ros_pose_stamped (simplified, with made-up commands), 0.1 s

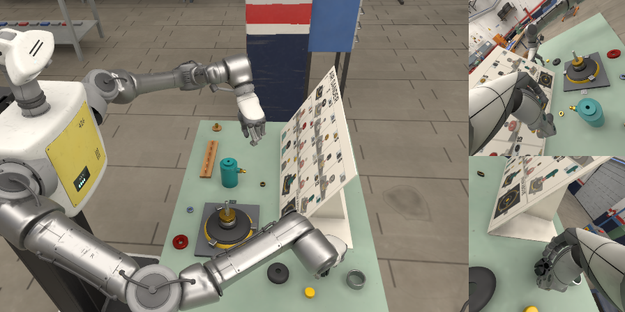R 804 -122 23, 0 0 -100, 53 85 0, 45, tips 13 20 134, 25 81 135, 7 81 135, -11 44 72. L 571 219 173, 0 0 -100, -54 84 0, 14, tips 16 -29 122, 18 -72 124, 7 -47 80, -11 -43 72. Base. Camera 676 -686 910, -13 74 -66, 99 13 -4
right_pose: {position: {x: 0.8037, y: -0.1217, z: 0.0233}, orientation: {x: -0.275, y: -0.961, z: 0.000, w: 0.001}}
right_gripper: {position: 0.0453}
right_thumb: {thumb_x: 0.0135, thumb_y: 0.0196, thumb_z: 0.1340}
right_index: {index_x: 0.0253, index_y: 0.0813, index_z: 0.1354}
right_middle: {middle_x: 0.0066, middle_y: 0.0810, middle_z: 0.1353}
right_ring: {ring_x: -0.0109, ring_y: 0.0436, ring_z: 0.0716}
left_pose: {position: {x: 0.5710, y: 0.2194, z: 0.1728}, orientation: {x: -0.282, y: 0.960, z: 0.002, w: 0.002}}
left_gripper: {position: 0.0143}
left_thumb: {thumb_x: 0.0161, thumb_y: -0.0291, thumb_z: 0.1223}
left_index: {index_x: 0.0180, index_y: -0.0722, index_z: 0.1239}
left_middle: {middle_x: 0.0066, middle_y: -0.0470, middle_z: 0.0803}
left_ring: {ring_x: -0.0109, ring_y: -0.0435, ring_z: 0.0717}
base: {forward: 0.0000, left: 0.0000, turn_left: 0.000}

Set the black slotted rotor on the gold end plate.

right_pose: {position: {x: 0.8036, y: -0.1215, z: 0.0234}, orientation: {x: -0.275, y: -0.961, z: 0.000, w: 0.001}}
right_gripper: {position: 0.0312}
right_thumb: {thumb_x: 0.0145, thumb_y: 0.0253, thumb_z: 0.1340}
right_index: {index_x: 0.0253, index_y: 0.0757, index_z: 0.1354}
right_middle: {middle_x: 0.0066, middle_y: 0.0754, middle_z: 0.1353}
right_ring: {ring_x: -0.0101, ring_y: 0.0431, ring_z: 0.0716}
left_pose: {position: {x: 0.5710, y: 0.2193, z: 0.1729}, orientation: {x: -0.282, y: 0.960, z: 0.002, w: 0.002}}
left_gripper: {position: 0.0140}
left_thumb: {thumb_x: 0.0161, thumb_y: -0.0296, thumb_z: 0.1219}
left_index: {index_x: 0.0180, index_y: -0.0718, index_z: 0.1237}
left_middle: {middle_x: 0.0066, middle_y: -0.0470, middle_z: 0.0805}
left_ring: {ring_x: -0.0109, ring_y: -0.0435, ring_z: 0.0718}
